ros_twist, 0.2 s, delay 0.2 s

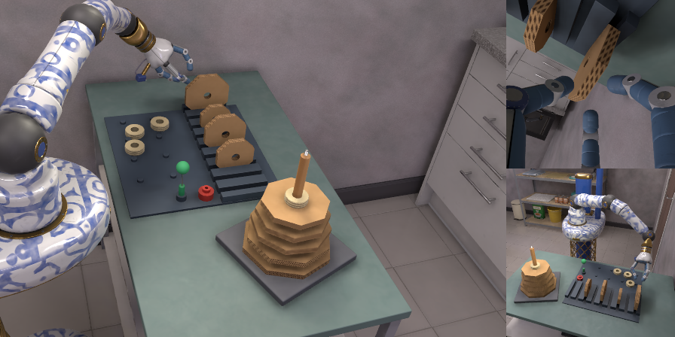R 564 518 151, 70 -6 -71, 8 100 -1, 40, tips 0 -28 146, 24 14 147, -24 14 147. Base. Camera 43 -947 1091, 37 68 -63, 91 -39 11

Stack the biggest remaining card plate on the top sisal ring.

twist: {linear: {x: 0.000, y: 0.000, z: 0.000}, angular: {x: 0.00, y: 0.00, z: 0.00}}
gripper: {position: 0.040}
thumb: {thumb_x: 0.000, thumb_y: 0.000, thumb_z: 0.000}
index: {index_x: 0.000, index_y: 0.000, index_z: 0.000}
middle: {middle_x: 0.000, middle_y: 0.000, middle_z: 0.000}
cmd_vel: {linear: {x: 0.000, y: 0.000}, angular: {z: 0.00}}
